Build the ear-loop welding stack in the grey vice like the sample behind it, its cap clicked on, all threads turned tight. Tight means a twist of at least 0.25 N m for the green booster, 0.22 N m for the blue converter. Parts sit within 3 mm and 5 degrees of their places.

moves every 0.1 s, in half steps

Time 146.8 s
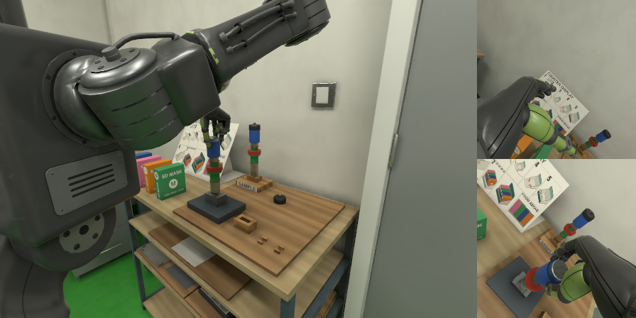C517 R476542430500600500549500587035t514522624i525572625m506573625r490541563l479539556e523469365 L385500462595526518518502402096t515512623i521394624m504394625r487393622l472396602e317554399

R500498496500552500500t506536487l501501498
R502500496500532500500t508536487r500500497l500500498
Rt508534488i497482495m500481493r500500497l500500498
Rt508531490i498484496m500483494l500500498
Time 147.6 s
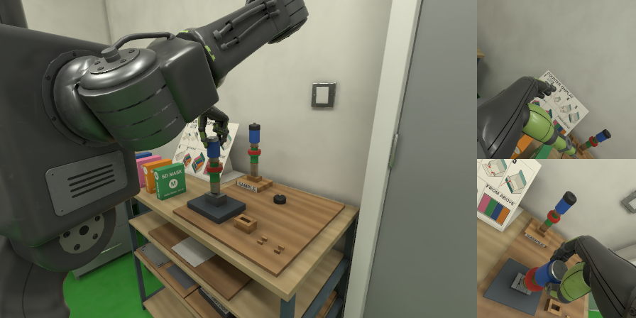C517 R476542430500600500573500568036t515521624i524572626m506572625r491541557l479541551e516466371 L386500461595526518518502402096t515512623i521394624m504394625r487393622l472396602e317554399

R501500498500548500500t506526492
R501500498499550502500t506528492i497485496m499485495r499501499
R502500496500534500500t507529491m499484494r500501499
R502500496500514500500t508531490i497484496m499483494
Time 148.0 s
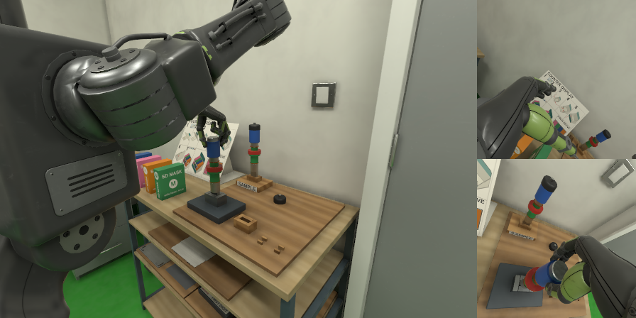C517 R476542431500600500591500542035t513521624i524571625m506572625r490542556l478542551e510467376 L385500462595526518518502402096t515512623i521394624m504394625r487393622l472396602e317554399

Rt509531490
Rt510531490
Rt509527492i498486496m500485495
Rt504512498i499494499m500494498
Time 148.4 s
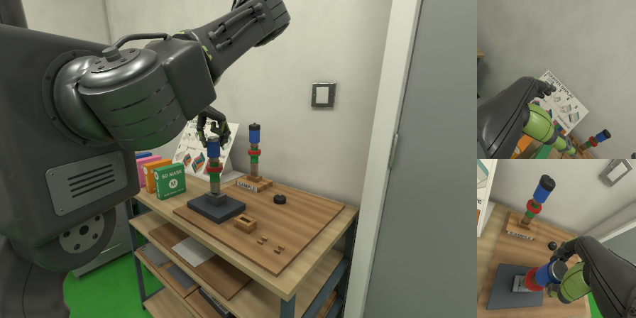C517 R476542431500600500591500542036t513521624i525571625m506572625r490543556l478542551e510467376 L385500461595526518518502402096t515512623i521394624m504394625r487393622l472396602e317554399

Rt500499500i500501500m500501500
Rt500497500i500503500m500503500
Rt500496500i499505500m500504500
Rt501494500i499506500m500506500r500500503l500499503
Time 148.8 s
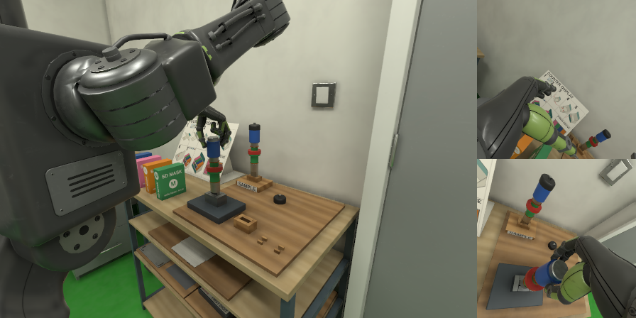C517 R476543430500600500591500541042t513518624i525575625m506575626r490543556l478542551e510467376 L385500462595526518518502402096t515512623i521394624m504394625r487393622l472396602e317554399

Rt501496500i499505500m500504500r500499504
Rt502498500i500502500m500502500r500498507l501498506
hold
R500498496t501501500m500499500r500500504l500500503
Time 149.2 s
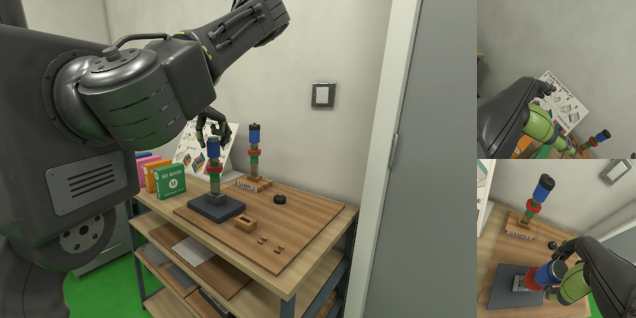C517 R476543430500600500591500541049t515515624i524579625m506579626r490541563l479539557e510467376 L385500461595526518518502402096t515512623i521394624m504394625r487393622l472396602e317554399

Rt500504500i500496500m500496500r500499504l500499503
R502498496t500503500i499498500m500497500
Rt501513498i499494499m500494498r500499500l501500501
Rt500504500i500495500m500494500r500500501l500500501
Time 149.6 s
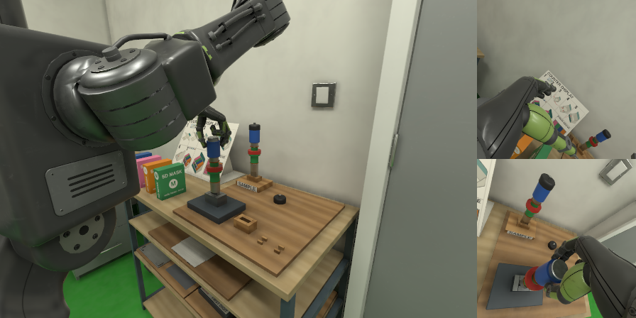C517 R476543430500600500591500541039t515521624i523575625m506574625r490540565l479539559e510467376 L385500461595526518518502402096t515512623i521394624m504394625r487393622l472396602e317554399

R502498496t500499500
Rt500507499i500496499m500497499r500501500l501500500
Rt502524495i499490498m500491497r500500497l501500498
Rt504538487i498485496m499486494
R501498498502502501500i498483496m499485494r500500497l501500497
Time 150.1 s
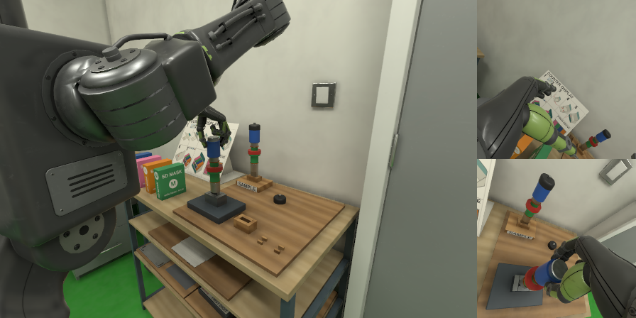C517 R476543430500600500591500541036t515522624i524573625m506573625r490540564l479539558e510467376 L385500462595526518518502402096t515512623i521394624m504394625r487393622l472396602e317554399

R502498496502516501500t504537487i497480495m499482494r500500497
R502498496500534500500r500500497l501500497
R501498498500542500500r500500497e470500521
R501498498500544500500t509536486m500481493r500500497l500500498
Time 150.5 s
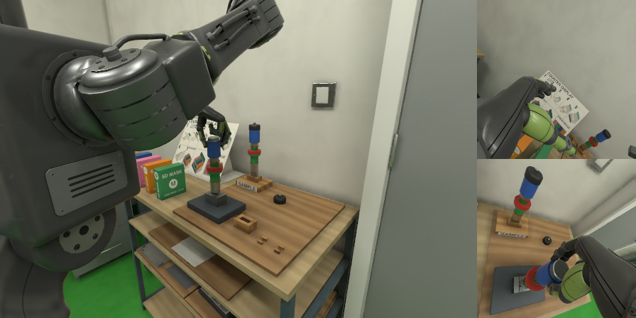C517 R476543430500600500598500522035t509523624i524572625m506573625r491540561l480539555e506467379 L385500462595526518518502402096t515512623i521394624m504394625r487393622l472396602e317554399

R501498494500546500500t512534488i498483496l500500498
R501498494500546500500t514533489i498484496m500482494r500501497
R501498494500546500500t514532490i497485496m499483494l500501498
R500500496499546502500t515530490
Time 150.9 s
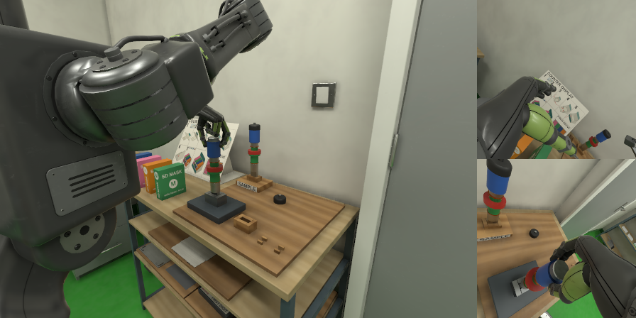C517 R476543430500600500600500493035t507523623i525572625m507574625r491540558l479539553e502469383 L385500462595526518518502402096t515512623i521394624m504394625r487393622l472396602e317554399

R501500498500532500500t516529491i496486497m499485495r499501499
R501498498500514500500t517527492i496486497m499487496l500501499
Rt518527492r499501499
Rt518526492m499488496r500502499
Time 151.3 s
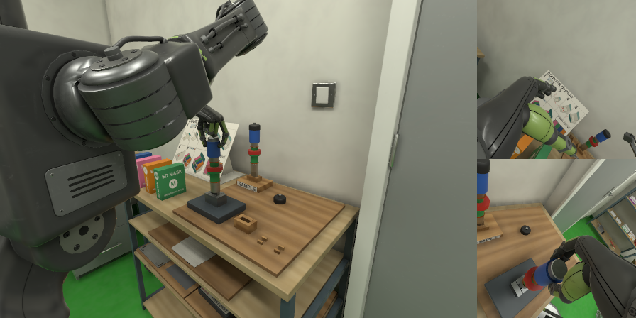C517 R476543430500600500597500476034t508523623i525573625m506571625r490542556l478541551e500470384 L385500461595526518518502402096t515512623i521394624m504394625r487393622l472396602e317554399

Rt514523494i497488497m500490497r500501499l500501500
Rt507509499i499495499m500496499r500500501
Rt500499500i500501500m500501500r500499501l500499500
Rt500497500i500503500m500503500l500499500
Rt500496500i500505500m500505500
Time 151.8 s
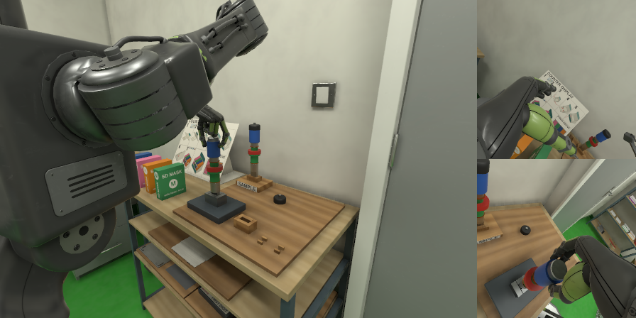C517 R476543430500600500597500476038t507521624i525574625m506573625r490541557l478541551e500470384 L385500461595526518518502402096t515512623i521394624m504394625r487393622l472396602e317554399

Rt504492500i499507500m500508500r500500502l500500502
Rt507493500i499503500m500504500r500500504l501499503
Rt506497501r500499503l501498504
Ri499499500r500499506l501499505
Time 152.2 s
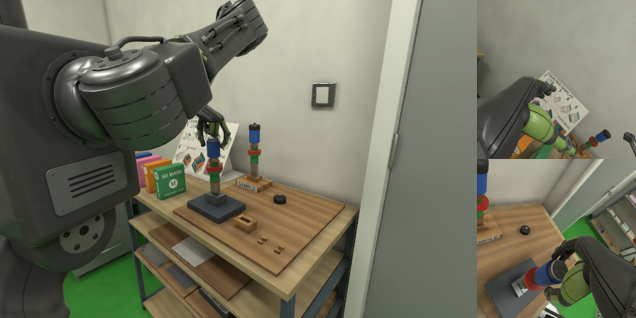C517 R476543430500600500597500475050t513513624i524579626m506579625r490541560l479539554e500470384 L385500462595526518518502402096t515512623i521394624m504394625r487393622l472396602e317554399

Rt502502501
Rt501501500r500500504
Rr500500502l500500502
hold
Rt501498500i500502500m500502500r500500501
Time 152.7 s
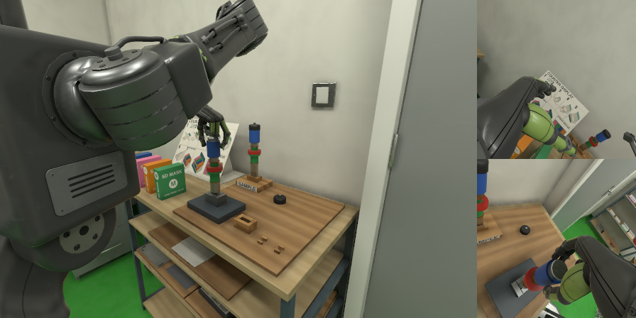C517 R476543430500600500597500475048t514515624i524579626m506579625r490540565l479539559e500470384 L385500462595526518518502402096t515512623i521394624m504394625r487393622l472396602e317554399

R502478496
R502452496502498501500
R502444496504494502500t500499500
R506454496506490501500t500498500i500501500m500502500
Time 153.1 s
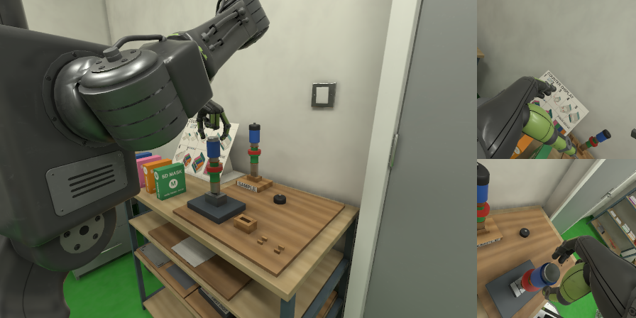C517 R476535430500600501597501477052t515514624i524580625m506581625r490540566l479539559e501466382 L385500462595526518518502402096t515512623i521394624m504394625r487393622l472396602e317554399

R535462501510484503500
R567468508512476503500i500501500
R594476513516470503500e570490439
R607488514516470503500
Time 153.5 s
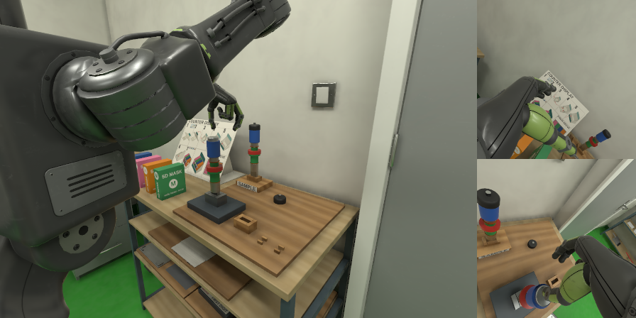C517 R488529433496599509600504494055t515512624i524581625m506582625r490540566l479539559e512463372 L385500462595526518518502402096t515512623i521394624m504394625r487393622l472396602e317554399

R609504513516468503500
R605524513518468504500t500498500i500502500m500501500
R599542513518468504500
R592556512517468502500
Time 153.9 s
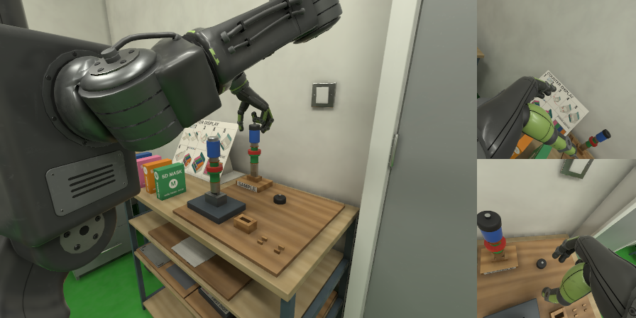C517 R508532437489598519598508516056t515511624i524582625m506583625r490540566l479539559e529470357 L386500461595526518518502402096t515512623i521394624m504394625r487393622l472396602e317554399

R588568512517468502500
R583574512518470504500
R575580510518470504500e538560454
R565588507518468504500t500499500i500502500m500502500e529560463
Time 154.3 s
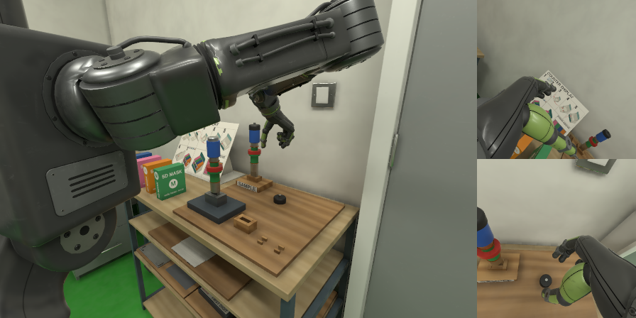C517 R526546441481594527592507539058t515510624i524583625m506583625r490540566l479539559e540483346 L386500461595526518518502402096t515512623i521394624m504394625r487393622l472396602e317554399

R547596505518468504500e523562471
R526604502518470504500
R510610498516470503500t500499500e513576486
R504612497516470503500e509580491
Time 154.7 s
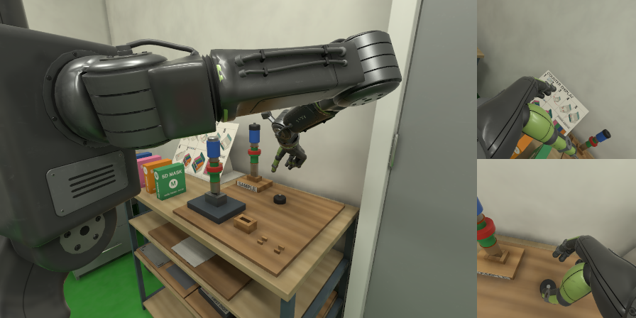C517 R534571443469589533577503563060t515509624i524585625m506585625r490540566l479539559e544497341 L386500461595526518518502402096t515512623i521394624m504394625r487393622l472396602e317554399

R502596496513476504500
R500576496508486502500
R498542499504494500500
R496516498502498501500
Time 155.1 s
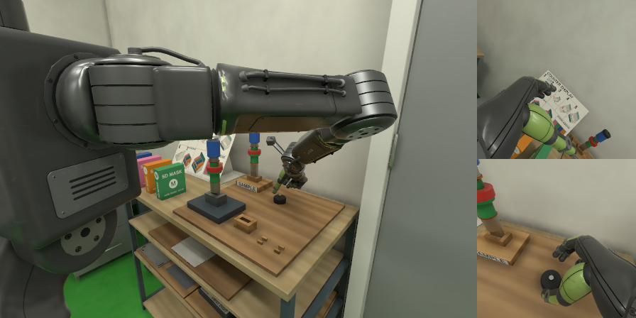C517 R534587442464586535569500572061t515509624i524585625m506585625r490540566l479539559e544509341 L386500461595526518518502402096t515512623i521394624m504394625r487393622l472396602e316554400

hold
R498498499
hold
R498516499
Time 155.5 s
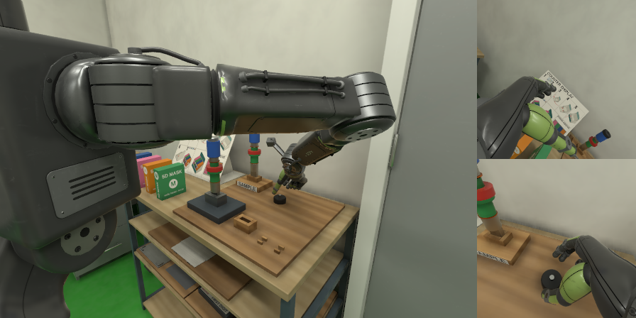C517 R534587442463586535569500573061t515509624i524585625m506585625r490540566l479539559e544509341 L386500461595526518518502402096t515512623i521394624m504394625r487393622l472396602e316555399

R497536501t500502500i500497500m500498500
R498544499t500506500m500497500
R498538499t500502500i500498500m500498500
R499524497t500508500i500497500m500496500r500500499
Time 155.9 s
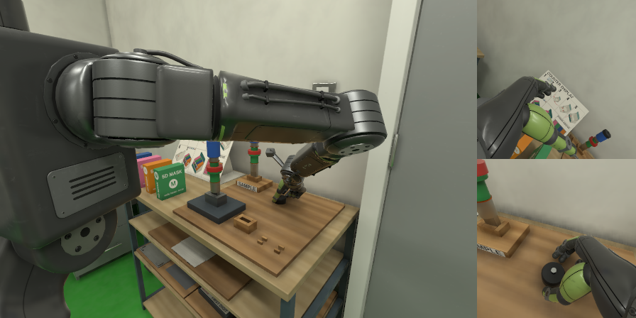C517 R534597443463586535569500573055t515512624i524582625m506583625r490540566l479539559e543515343 L386500461595526518518502402096t515512623i521394624m504394625r487393622l472396602e316555399

R499508497t500499500i500499500m500500501r499500500
Ri500500499r500500501
Rt500502500i500497500m500497500r500500501
Rt500507500i500489500m500490500
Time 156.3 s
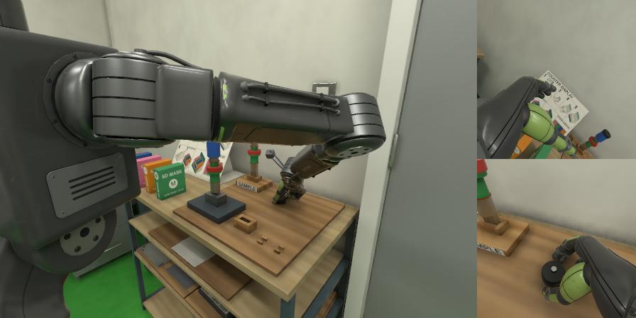C517 R534597442463586535569500572051t515514625i524580625m506580625r490540566l479539559e543516343 L386500461595526518518502402096t515512623i521394624m504394625r487393622l472396602e316554399

Rt500506499i500497500m500496499r500500499
Rt501519497i499491499m500491498r500500497l500500498
Rt503532491i498486497m499486496l501500497
Rt503536488i498481495m499482494r500500497
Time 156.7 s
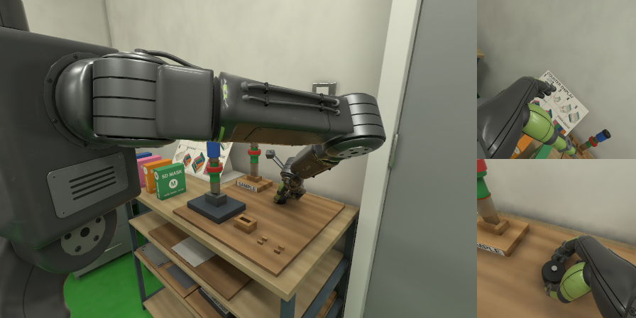C517 R534597443463586535569500572040t515521624i524576625m506576625r490540564l479539558e543516343 L386500461595526518518502402096t515512623i521394624m504394625r487393622l472396602e316555399

Rr500500497l501501497
Rt503535488i498479495m500480494r500500497
Rt503534488m500481494r500500497l500501498
Rt502526493i498484497m500485496r500500497l500500498
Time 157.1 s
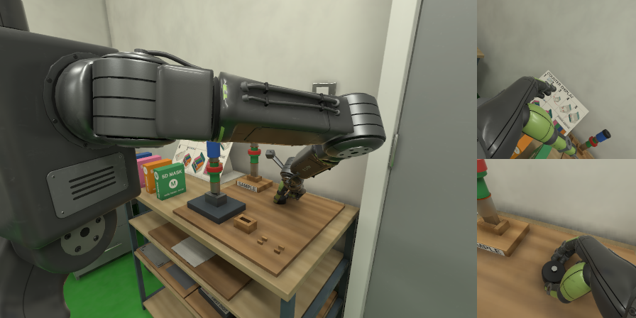C517 R534597443463586535569500572039t515521624i524575625m506575625r490540560l479540554e543516343 L386500461595526518518502402096t515512623i521394624m504394625r487393622l472396602e316555399

Rt502521495i499488498m500489497l500500498
R498496499t502519496i499489499m500490498r500501497l500501498
R500476500t502517496i499490498m500491498l500501498
R500450500t501517496
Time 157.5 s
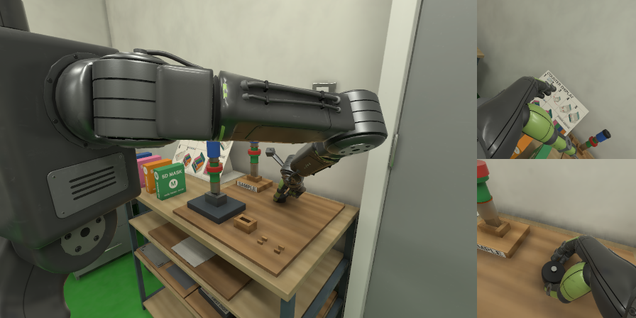C517 R534596443463586535569500573040t515520624i524575626m506575625r490541557l478541552e543515343 L386500461595526518518502402096t515512623i521394624m504394625r487393622l472396602e316555399

R501422498t501516497m500492498r499501499l500501499
R496402498t502519496m500491497e509430487
R498392499t502522495i498489498m500489497r500501499e504432482
R498390499t502524494i498488498m500489497r500502499e504446473
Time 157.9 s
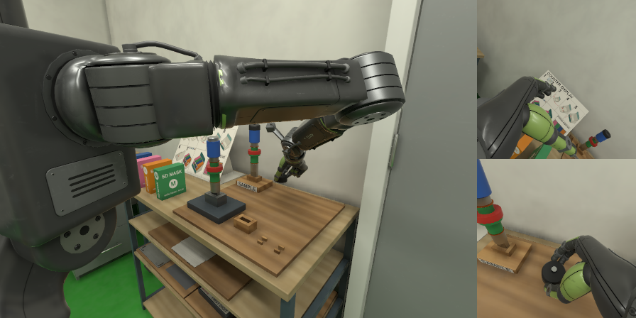C517 R534573443463586535569500572040t515520624i524574625m506574625r490542556l478542551e545502339 L386500461595526518518502402096t515512623i521394624m504394625r487393622l472396602e317554399

R491394496t502525494e502454472
R482394496t502523494e501458476
R466398492t502525494e499460479
R449406491t502522495e497464488
